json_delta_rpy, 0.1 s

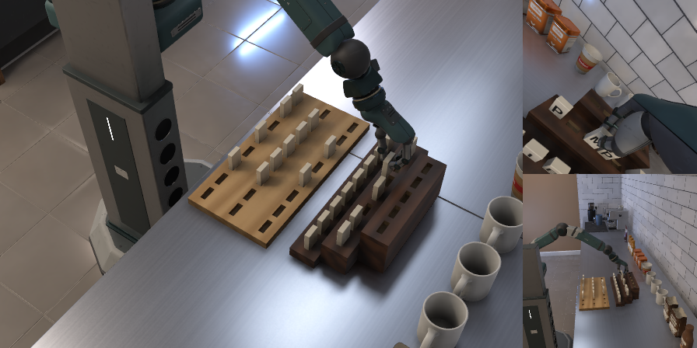R -25 -713 992, -7 0 -100, -4 -100 0, 7, tips 15 35 124, 24 57 126, 6 58 125. Base. Camera -960 -1090 2099, 52 39 -76, 58 -81 -2

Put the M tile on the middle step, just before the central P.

{"arm": {"position": {"x": 0.0, "y": -1.4, "z": -2.8}, "grip": 0.00}}
